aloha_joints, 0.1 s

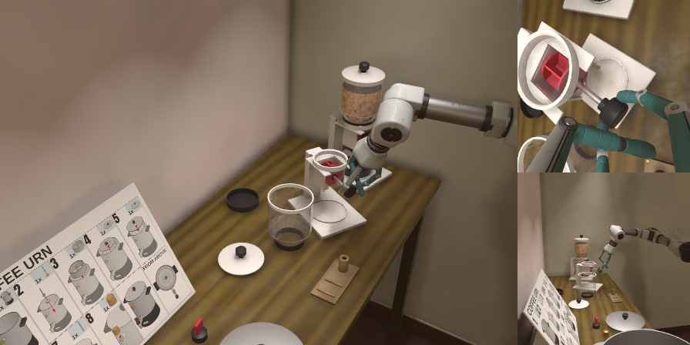R joints 73 114 -55 101 -99 76 48, 407 -714 162, 27 -40 -88, -50 72 -48, 57, tips 0 53 155, 23 12 204, -23 12 205. Torso joints 199. Base. Camera 513 465 986, 9 -82 -56, -99 -11 -1
[1.273, 1.993, -0.968, 1.757, -1.721, 1.323, 0.832, 0.33, 0.000, 0.053, 0.155, 0.023, 0.012, 0.204, -0.023, 0.012, 0.205, 0.199, 0.000, 0.000, 0.000]

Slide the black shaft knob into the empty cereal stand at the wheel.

[1.271, 1.988, -0.965, 1.749, -1.722, 1.323, 0.828, 0.24, 0.000, 0.053, 0.155, 0.010, 0.009, 0.201, -0.010, 0.008, 0.202, 0.199, 0.000, 0.000, 0.000]
